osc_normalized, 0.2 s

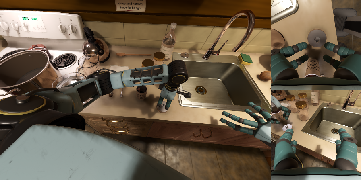R 450 -271 162, 63 62 -47, 70 -71 0, 112, tips 19 -66 131, 19 66 131, -19 66 131, -19 -66 131. L 425 10 69, 0 -2 -100, -100 -1 0, 36, tips 19 26 110, 19 -26 110, -19 -27 111, -19 26 111. Base. Head 27 56. Camera 116 29 577, 49 25 -83, 45 -89 0

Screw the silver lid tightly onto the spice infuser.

[0.000, 0.000, 0.000, 0.000, 0.000, 0.000, -1.00, 0.000, 0.000, 0.000, 0.000, 0.000, 0.000, 0.000, 0.000, 0.000, 0.000, 0.000, 0.000, -0.002, -0.012, -0.004, 0.009, 0.004, -0.013, 0.36, 0.000, 0.000, 0.000, 0.000, 0.000, 0.000, 0.000, 0.000, 0.000, 0.000, 0.000, 0.000, 0.000, 0.000, 0.000, 0.000, 0.000]
